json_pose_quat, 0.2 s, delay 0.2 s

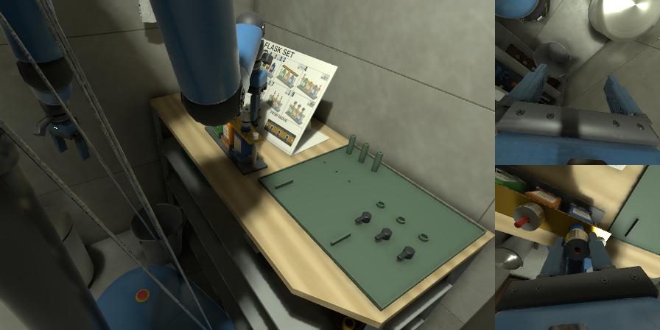R 469 16 886, 0 0 -100, 24 -97 0, 38. L 144 510 682, 0 0 -100, -30 95 0, 94. Base. Camera -111 -480 1290, 61 51 -61, 66 -75 2
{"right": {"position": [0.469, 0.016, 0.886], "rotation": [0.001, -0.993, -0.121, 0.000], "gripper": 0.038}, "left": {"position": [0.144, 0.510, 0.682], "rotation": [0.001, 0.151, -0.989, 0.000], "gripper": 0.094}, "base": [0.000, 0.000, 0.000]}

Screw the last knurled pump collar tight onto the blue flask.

{"right": {"position": [0.468, 0.016, 0.924], "rotation": [0.001, -0.993, -0.121, 0.001], "gripper": 0.029}}
